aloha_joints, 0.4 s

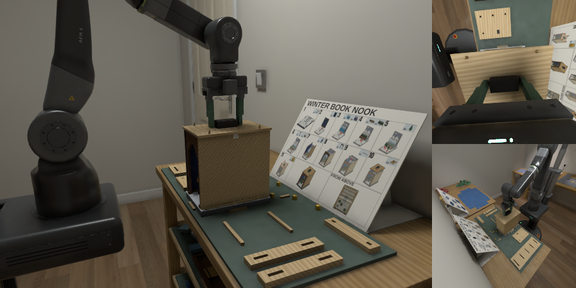R joints -3 20 96 0 64 -86, 465 -41 237, 0 1 -100, 100 -1 0, 70. Torso joints 483. Base. Camera 143 -770 377, 36 90 -24, 92 -38 -3
[-0.058, 0.348, 1.680, 0.006, 1.109, -1.502, 0.64, 0.483, 0.000, 0.000, 0.000]

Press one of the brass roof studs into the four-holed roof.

[-0.058, 0.331, 1.656, 0.006, 1.151, -1.502, 0.64, 0.483, 0.000, 0.000, 0.000]
